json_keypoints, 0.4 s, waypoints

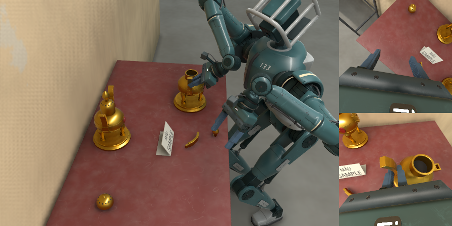R 388 -68 164, 62 -45 -64, -43 -88 20, 11. L 452 362 255, 55 4 -83, 9 -100 1, 80. Base. Camera 861 1070 1021, -24 -73 -64, -95 31 0
{"right": {"points": [313.3, -14.3, 241.3, 394.9, -54.1, 161.3, 381.4, -81.8, 167.5]}, "left": {"points": [385.3, 356.4, 355.0, 456.0, 312.0, 255.4, 447.1, 411.2, 254.7]}, "base": [0.0, 0.0, 0.000]}

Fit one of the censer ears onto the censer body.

{"right": {"points": [313.3, -14.4, 241.5, 399.0, -45.9, 159.7, 377.3, -90.3, 169.6]}, "left": {"points": [385.4, 356.3, 354.9, 456.0, 312.0, 255.3, 447.1, 411.2, 254.6]}, "base": [-0.1, 0.1, 0.000]}
